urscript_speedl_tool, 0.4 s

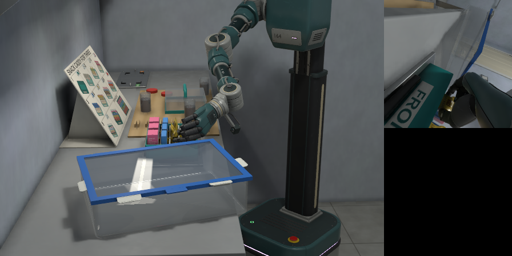R -55 565 1532, -93 37 1, 2 7 -100, 15, tips 16 26 124, 15 68 125, 7 43 73, -10 40 65, -21 39 59. Base. Camera 644, -1 33 94, 100 2 0

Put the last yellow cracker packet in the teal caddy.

speedl(in_tool([0.005, 0.000, -0.003, 0.00, 0.00, 0.00]), a=5)
rq_move(217)
set_thumb([0.000, 0.000, 0.000])
set_index([0.000, 0.000, 0.000])
set_middle([0.000, 0.000, 0.000])
set_ring([0.000, 0.000, 0.000])
set_little([0.000, 0.000, 0.000])
set_base([0.000, 0.000, 0.000])
